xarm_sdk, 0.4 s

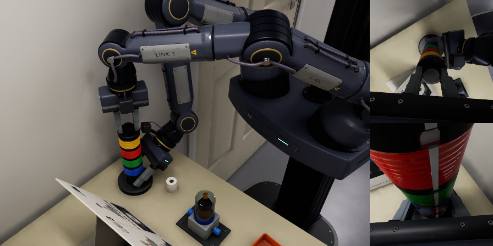R 551 -156 832, 76 -6 -64, -8 -100 0, 55. L 548 -156 1022, 0 0 -100, -94 33 0, 31. Base. Camera 822 477 1622, -44 -61 -66, -82 58 1
right.set_servo_cartesian([551.3, -155.8, 832.4, -180.0, -50.1, -4.7])
right.set_gripper_position(427)
left.set_servo_cartesian([548.0, -155.9, 1021.8, -180.0, 0.2, -109.3])
left.set_gripper_position(238)
base.move(0.0, 0.0, 0.0)

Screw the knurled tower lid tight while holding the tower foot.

right.set_servo_cartesian([551.6, -156.4, 831.5, -180.5, -49.9, -4.4])
right.set_gripper_position(351)
left.set_servo_cartesian([548.1, -155.6, 1020.9, -180.0, 0.2, -165.3])
left.set_gripper_position(4)
